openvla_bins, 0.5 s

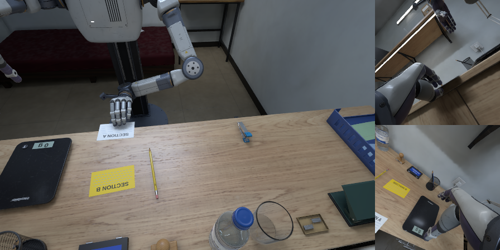R -410 -71 407, -3 66 75, 16 75 -64, 96, tips 15 -12 123, 21 106 124, 4 106 125, -13 107 122, -28 104 102. L -265 -5 687, 11 94 -32, -8 33 94, 8, tips 15 -35 125, 21 -58 126, 4 -59 125, -13 -59 122, -28 -61 109. Camera 1328, 3 -66 -75

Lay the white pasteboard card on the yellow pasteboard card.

128 128 128 128 128 128 255 128 128 128 128 128 128 128 128 128 128 128 128 128 128 128 128 128 128 128 128 128 0 128 124 128 128 132 128 128 130 127 128 135 127 128 136 128
